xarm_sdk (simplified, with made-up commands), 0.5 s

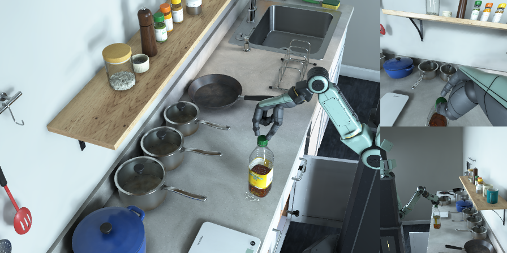R 187 -455 300, 46 -8 -88, -17 -98 0, 10, tips 19 36 149, 21 76 151, 8 52 89, -13 48 80. Camera 1346 -137 1429, -66 -34 -67, -41 91 -6
arm.set_servo_cartesian([186.8, -454.8, 300.3, 180.0, -28.0, -9.9])
arm.set_gripper_position(70)
arm.move_thumb(19.3, 35.6, 149.1)
arm.move_index(20.6, 76.4, 150.7)
arm.move_middle(8.4, 52.1, 89.0)
arm.move_ring(-13.4, 48.3, 79.5)

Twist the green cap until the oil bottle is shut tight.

arm.set_servo_cartesian([188.0, -456.9, 299.2, 180.0, -27.9, 18.7])
arm.move_thumb(19.4, 35.7, 148.5)
arm.move_index(20.5, 76.2, 150.0)
arm.move_middle(8.3, 52.3, 88.9)
arm.move_ring(-13.4, 48.5, 79.9)
